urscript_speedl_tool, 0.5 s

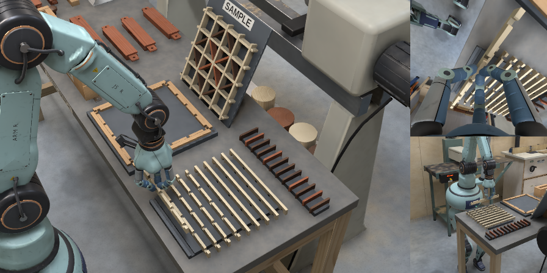R -127 1007 831, 1 100 -1, 84 0 54, 2, tips 0 -11 146, 5 6 144, -5 6 143. Base. Camera 1092, 0 71 70, 100 1 0

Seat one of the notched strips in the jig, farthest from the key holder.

speedl(in_tool([0.225, 0.013, -0.002, 0.00, -0.01, 0.00]), a=5)
rq_move(216)
set_thumb([0.000, 0.000, 0.000])
set_index([0.000, 0.000, 0.000])
set_middle([0.000, 0.000, 0.000])
set_base([0.000, 0.000, 0.000])
